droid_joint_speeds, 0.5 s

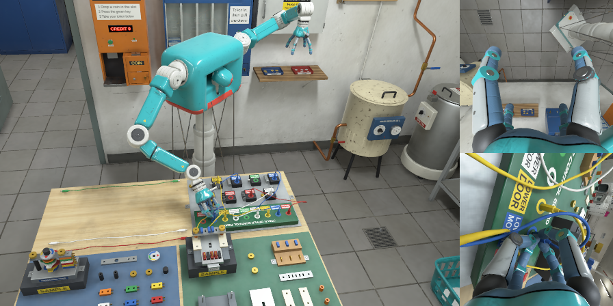R joints 4 58 -38 94 1 -37 120, 447 -485 52, 70 -18 -69, 29 -81 51, 1, tips 0 -2 120, 13 0 121, 0 13 121, -6 0 122. L joints 65 96 -29 111 -64 115 -49, 326 426 533, 0 0 -100, 0 -100 0, 126, tips 0 73 123, 73 0 123, 0 -73 123, -73 0 123. Torso joints 661. Base. Camera 1132 -1393 1267, -45 66 -60, 81 59 4

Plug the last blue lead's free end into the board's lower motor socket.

[0.00, 0.00, 0.00, 0.00, 0.00, 0.00, 0.00, 1.00, 0.000, 0.010, -0.014, -0.012, 0.000, -0.020, 0.000, -0.010, -0.020, 0.010, 0.000, -0.022, 0.00, 0.00, 0.00, 0.00, 0.00, 0.00, 0.00, 0.00, 0.000, 0.000, 0.000, 0.000, 0.000, 0.000, 0.000, 0.000, 0.000, 0.000, 0.000, 0.000, 0.000, 0.000, 0.000, 0.000]
